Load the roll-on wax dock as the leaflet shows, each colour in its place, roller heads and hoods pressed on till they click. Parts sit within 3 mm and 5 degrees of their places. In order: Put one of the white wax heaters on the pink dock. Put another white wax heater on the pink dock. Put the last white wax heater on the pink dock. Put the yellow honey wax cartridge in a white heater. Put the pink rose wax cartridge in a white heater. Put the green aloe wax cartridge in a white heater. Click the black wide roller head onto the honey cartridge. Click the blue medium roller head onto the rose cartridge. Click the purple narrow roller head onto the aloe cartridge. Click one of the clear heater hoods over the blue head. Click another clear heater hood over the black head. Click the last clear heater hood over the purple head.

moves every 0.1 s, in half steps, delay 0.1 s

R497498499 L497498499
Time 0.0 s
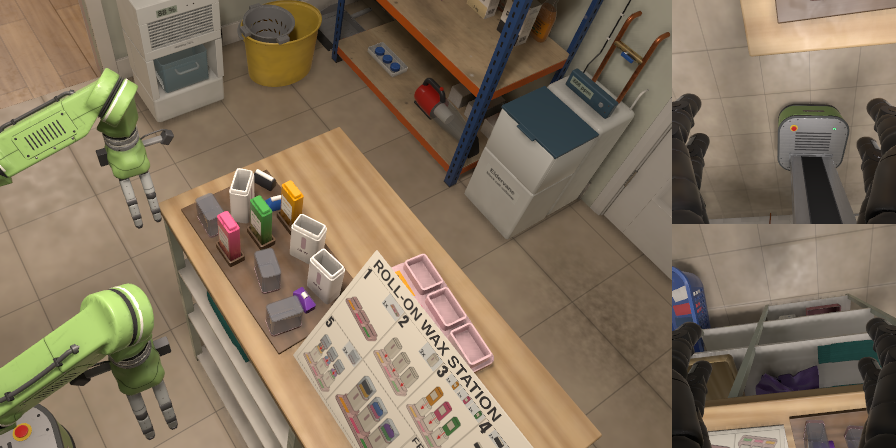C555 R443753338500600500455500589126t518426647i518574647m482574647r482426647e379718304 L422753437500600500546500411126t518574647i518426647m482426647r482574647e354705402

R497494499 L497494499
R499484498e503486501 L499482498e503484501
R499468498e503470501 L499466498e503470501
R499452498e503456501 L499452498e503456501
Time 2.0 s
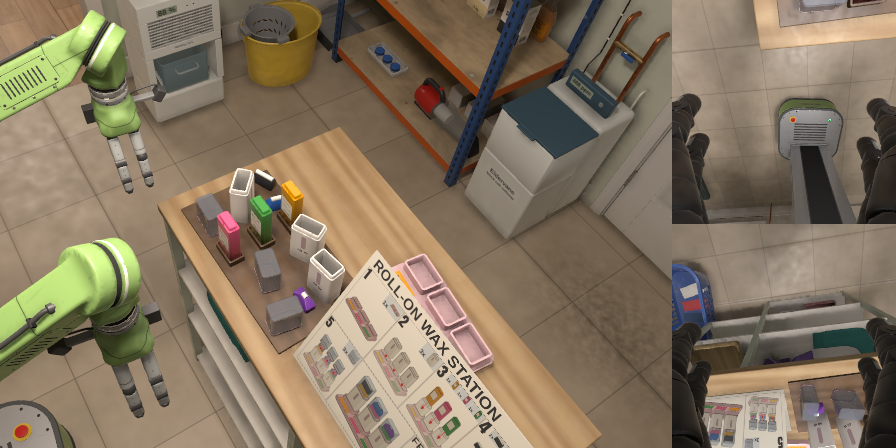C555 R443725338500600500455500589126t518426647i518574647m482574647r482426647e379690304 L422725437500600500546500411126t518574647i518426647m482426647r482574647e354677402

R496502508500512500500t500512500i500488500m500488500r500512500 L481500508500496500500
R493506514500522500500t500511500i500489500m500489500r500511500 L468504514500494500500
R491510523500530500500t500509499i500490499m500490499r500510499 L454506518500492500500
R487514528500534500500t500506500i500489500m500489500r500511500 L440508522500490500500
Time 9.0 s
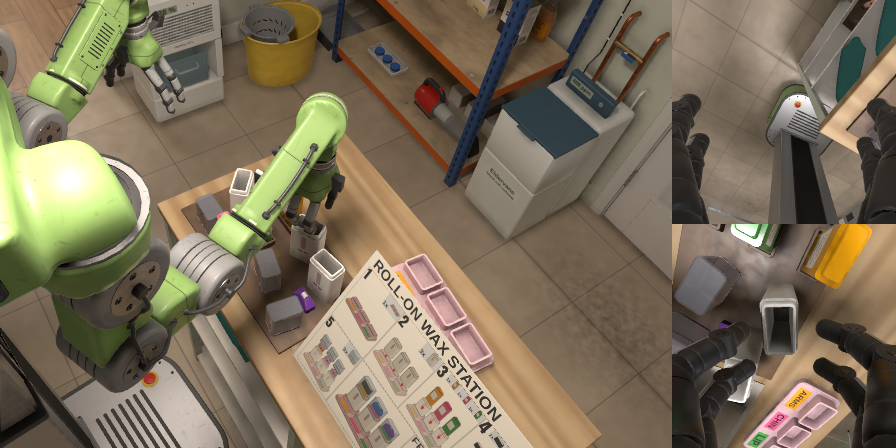C555 R509746424500600500546500589051t518467647i518533647m482533647r482467647e466705364 L420736491500600500590500457126t518574647i518426647m482426647r482574647e389698424

hold
hold
hold
R499518498
R499538498
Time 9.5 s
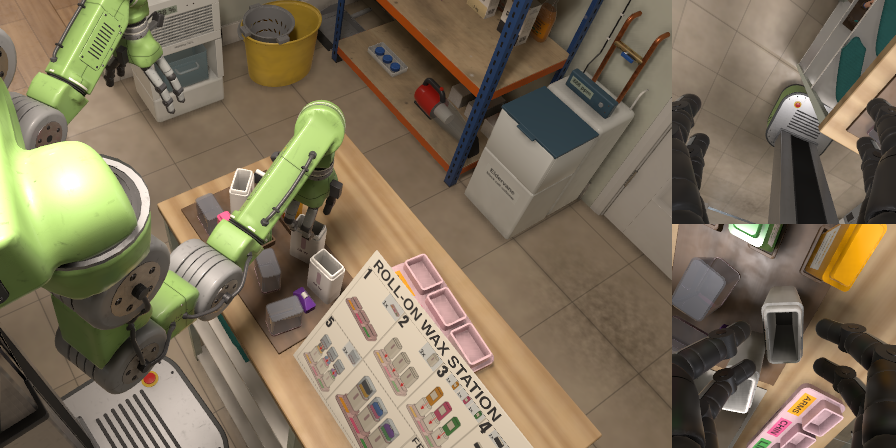C555 R508749424500600500548500588051t518467647i518533647m482533647r482467647e465708363 L420736491500600500590500457126t518574647i518426647m482426647r482574647e389698424

R499548498501500502500
R499542498
R498524497
R498508497
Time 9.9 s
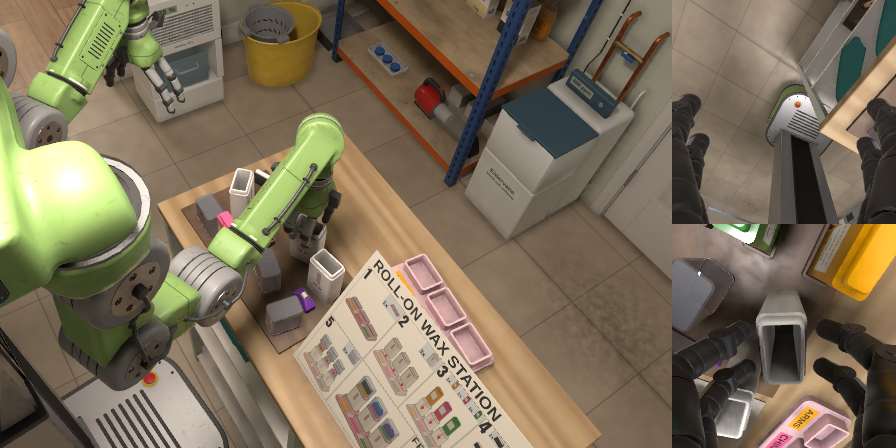C555 R508757424499600500548501588051t518467647i518533647m482533647r482467647e465712363 L420736491500600500590500457126t518574647i518426647m482426647r482574647e389698424

hold
hold
Rt500503500i500497500m500497500r500503500
Rt500509500i500492500m500492500r500508500
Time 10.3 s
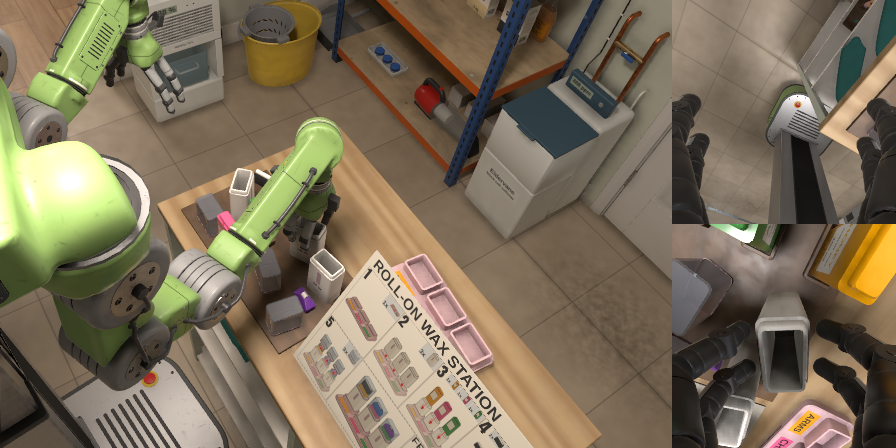C555 R508758424500600500548500588051t518467647i518533647m482533647r482467647e465713362 L420736491500600500590500457126t518574647i518426647m482426647r482574647e389698424

Rt500512500i500488500m500488500r500512500
Rt500504499i500494499m500494499r500506499
Rt500514495i500479493m500479493r500521493
Rt500526488i500463482m500463482r500537482
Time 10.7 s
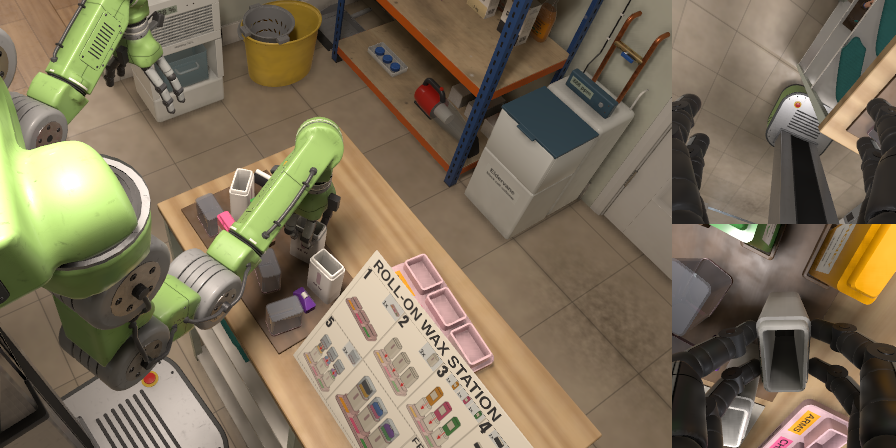C555 R508758424500600500548500588037t518474647i518527647m482527647r482474647e465713362 L420736491500600500590500457126t518574647i518426647m482426647r482574647e389698424

R499494498t500533483i500455474m500455474r500545474
R499478498t500532484r500544475
R499456498t500531485i500456475m500456475
R499424498r500543476
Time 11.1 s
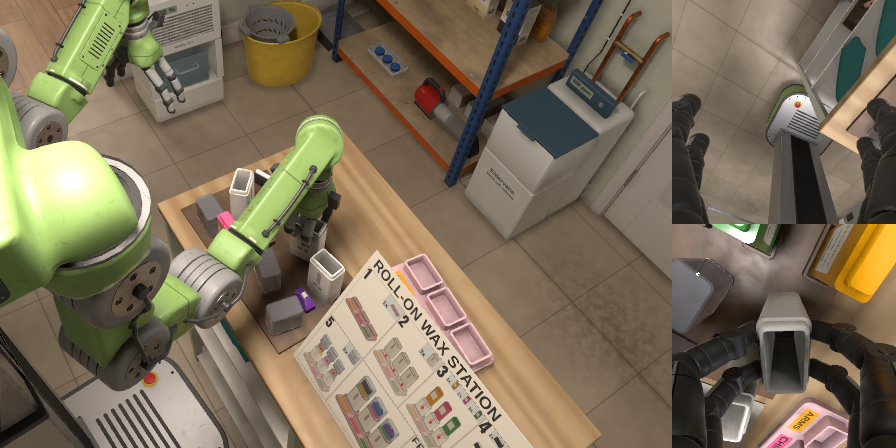C555 R508756424500600500548500588033t518476645i518525646m482525646r482476645e465713362 L420736491500600500590500457126t518574647i518426647m482426647r482574647e389698424

R501400497
R510396493500502500500
R521404489500504500500
R539422479500510500500
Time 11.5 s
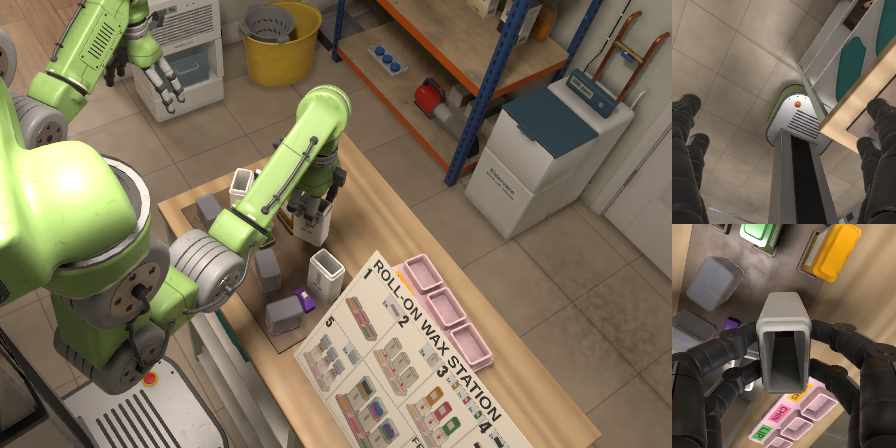C555 R509737423500600501548499588033t518476645i518525646m482525646r482476645e466703364 L420736491500600500590500457126t518574647i518426647m482426647r482574647e389698424

R553438472498514501500
R574456463498518501500
R590470458500522500500
R601486453499524498500
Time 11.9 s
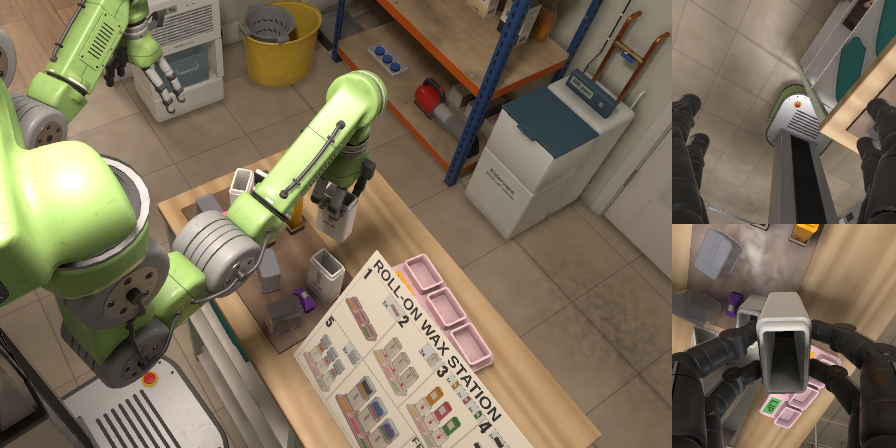C555 R522726418499600500557500582033t518476645i518525646m482525646r482476645e472691365 L420736491500600500590500457126t518574647i518426647m482426647r482574647e389698424

R606494450499526498500
R606500447501526497500
R608502446501528497500
R607504449502526499500
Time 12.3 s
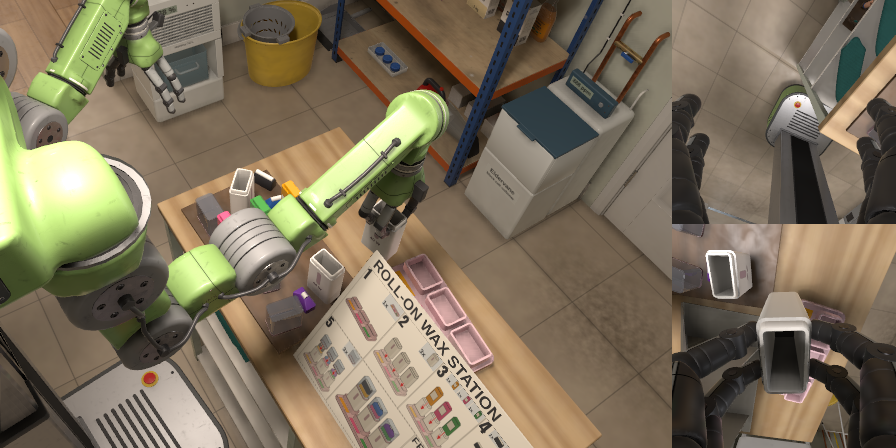C555 R544725408499600500571501570033t518476645i518525646m482525646r482476645e484689365 L420736491500600500590500457126t518574647i518426647m482426647r482574647e389698424

R606504450502526499500
R602514452501526497500
R595524455499524496500
R580538462501520497500
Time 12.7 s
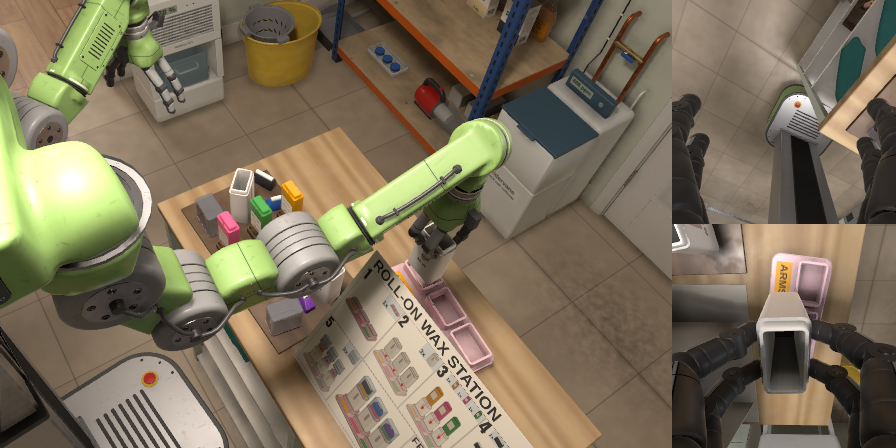C555 R566728398498600500583501556033t518476645i518525646m482525646r482476645e500689365 L420736490500600500590500457126t518574647i518426647m482426647r482574647e389698424

R563550468501516497500
R541566478501512497500
R525574486
R511564495502504496500
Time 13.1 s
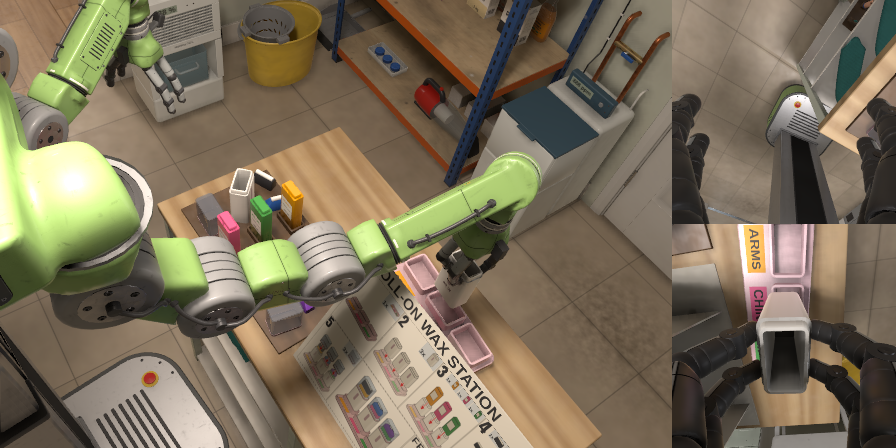C555 R578739393498600500589502546033t518476645i518525646m482525646r482476645e509691363 L420736490500600500590500457126t518574647i518426647m482426647r482574647e389698424

R502546499
R497524502501500497500
hold
hold
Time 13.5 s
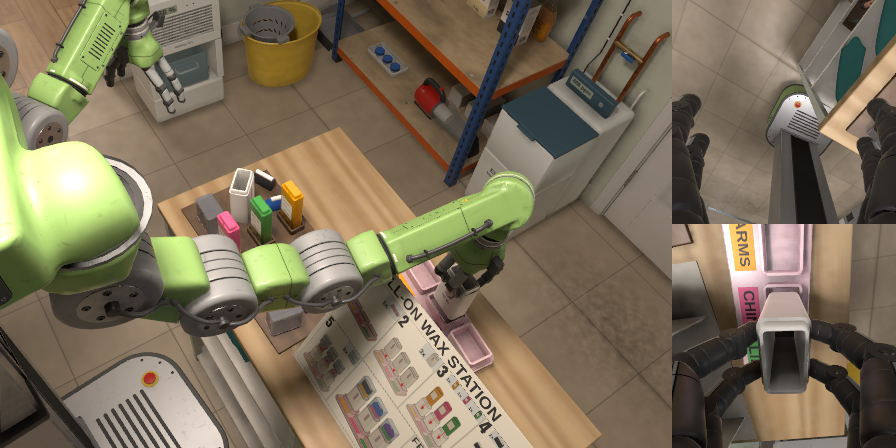C555 R580748392499600500589501546033t518476645i518525646m482525646r482476645e509695362 L420736490500600500590500457126t518574647i518426647m482426647r482574647e389698424

hold
Re494462499
Re494462499
hold
R496496501
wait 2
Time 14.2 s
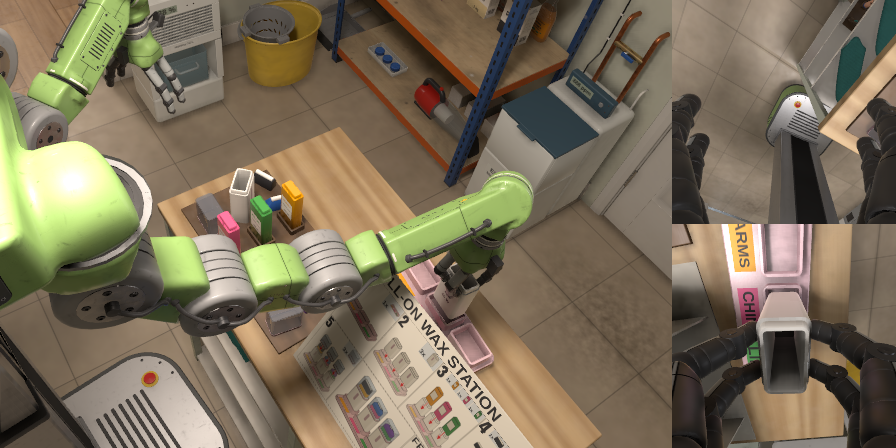C555 R580748393499600500589500546033t518476645i518525646m482525646r482476645e509696362 L420736490500600500590500457126t518574647i518426647m482426647r482574647e389698424

hold
R494508499
R493518497501500497500
R493526497
R496526498
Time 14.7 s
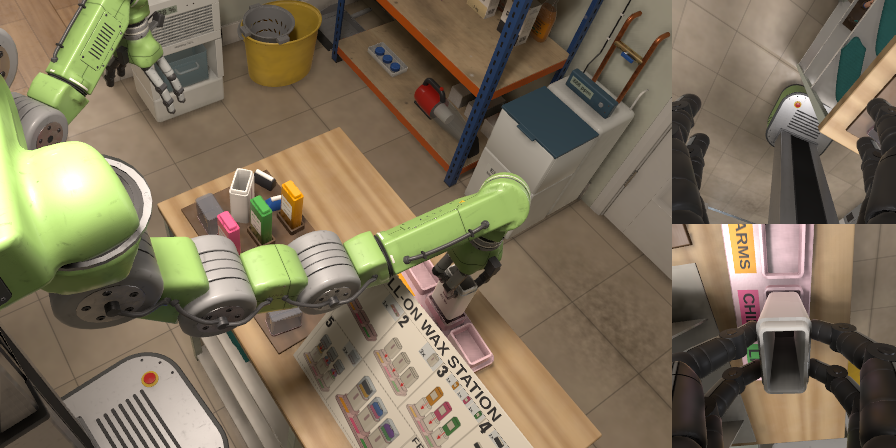C555 R579750393500600500589500546033t518476645i518525646m482525646r482476645e508697362 L420736490500600500590500457126t518574647i518426647m482426647r482574647e389698424

R497528499
R497524499
R497514499
hold
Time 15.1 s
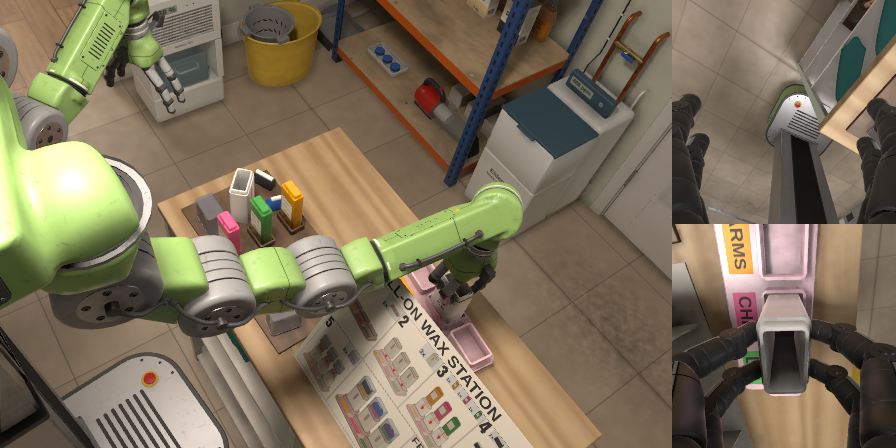C555 R579756393500600500589500546033t518476645i518525646m482525646r482476645e508699362 L420736490500600500590500457126t518574647i518426647m482426647r482574647e389698424

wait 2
R497502499t500523491i500464484m500465484r500534485
Rt500508498i500487497m500487497r500513497
Rt500499500i500500501m500500501r500500501
Rt500499500i500501500m500501500r500499500
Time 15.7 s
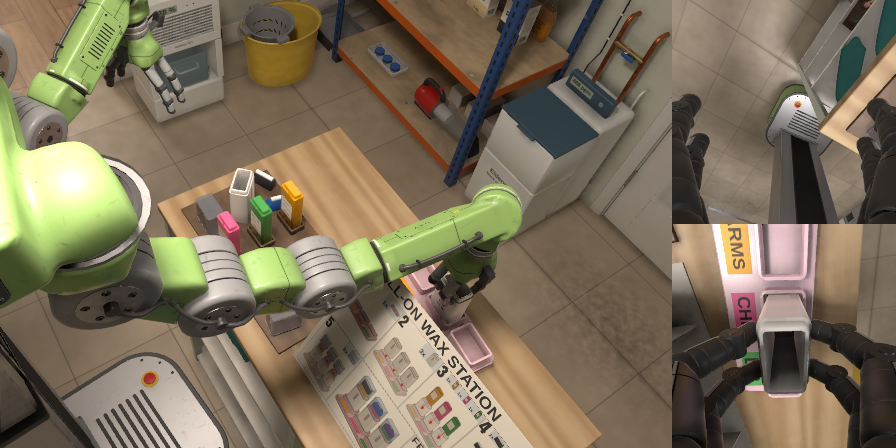C555 R579756392501600501589499546035t518475646i518526646m482526646r482475646e508699362 L420736490500600500590500457126t518574647i518426647m482426647r482574647e389698424

Rt500499500i500501500m500501500r500499500
Rt500499499i500502499m500502499r500499499
Rt500496500i500503500m500503500r500497500
Ri500504500m500503500r500497500
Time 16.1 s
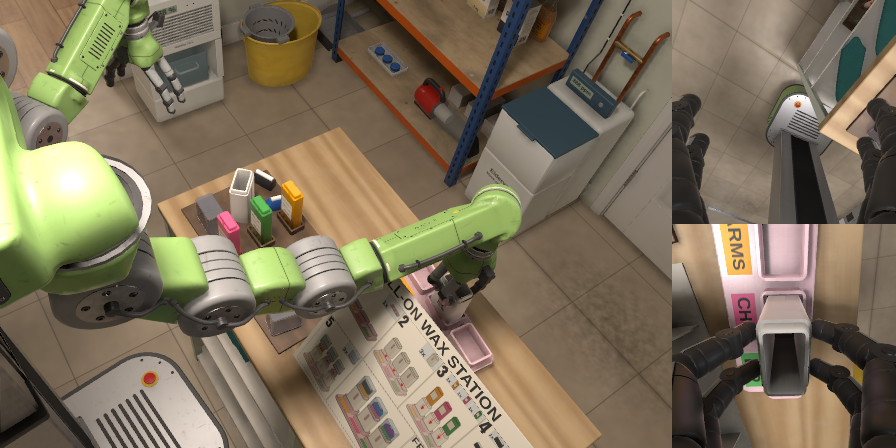C555 R579757393500600500589499546040t518473645i518528646m482528646r482473646e508699362 L420736490500600500590500457126t518574647i518426647m482426647r482574647e389698424

Rt500498500i500503500r500497500
Rt500498500m500502500r500497500
R498494497t500498500i500501500m500502500
R499480498t500498501
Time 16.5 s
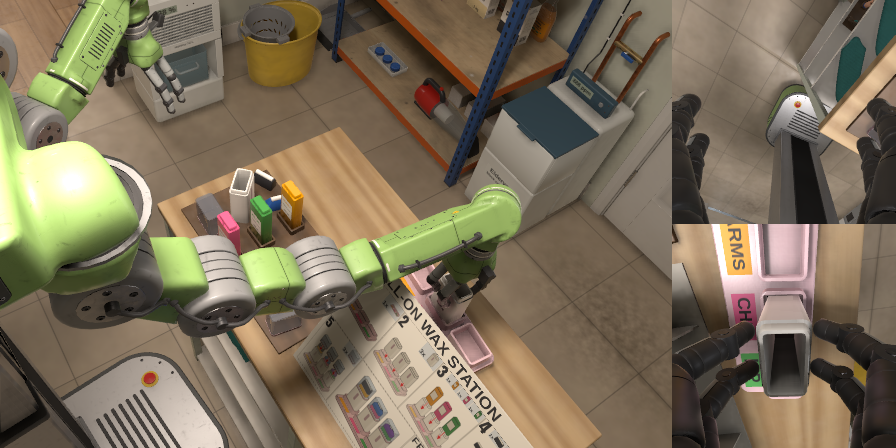C555 R579757393501600500589499546046t518469645i518531646m482531646r482469646e508699362 L420736490500600500590500457126t518574647i518426647m482426647r482574647e389698424

R497464499
R495448503r500499501
R488444510500498500500t500499501i500502501m500502501r500498501
R470448534500496500500t500499500
